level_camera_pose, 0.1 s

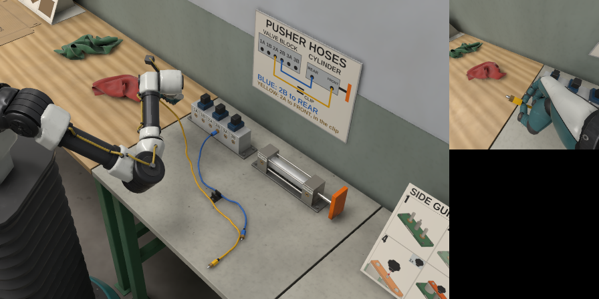R -230 1167 1493, -57 80 16, 51 20 84, 0, tips 18 37 106, 19 53 107, 7 45 63, -10 43 56, -22 42 51. Base. Camera 1361, 0 68 73, 100 0 0
R442792623443580516551520584000t500500500i500500500m500500500r500500500l500500500 B500500500

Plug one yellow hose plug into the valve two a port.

R449793626455583534579518559000t504525482i506477481r499500500l500500501
